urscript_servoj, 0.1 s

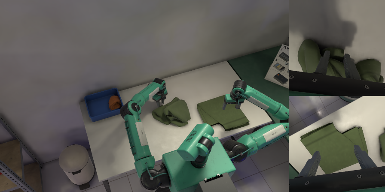R joints 131 85 -101 130 -68 110 -117, 362 -405 243, 0 -1 -100, 26 96 -1, 77. L joints 105 0 -123 62 -52 71 -107, 664 -48 48, -13 -6 -99, 40 -91 0, 33. Torso joints 527. Base. Camera -357 417 1650, 57 -19 -80, -32 -95 -1
servoj([2.2846, 1.4836, -1.7698, 2.2619, -1.1912, 1.9216, -2.0372]) # right
rq_move(76) # right
servoj([1.8255, -0.0018, -2.1492, 1.0861, -0.9012, 1.2474, -1.8588]) # left
rq_move(180) # left
set_torso([0.527])
set_base([0.000, 0.000, 0.0000])

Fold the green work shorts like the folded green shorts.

servoj([1.8291, -0.0080, -2.1750, 1.1252, -0.9420, 1.1997, -1.8181]) # left
set_base([0.000, 0.000, 0.0004])
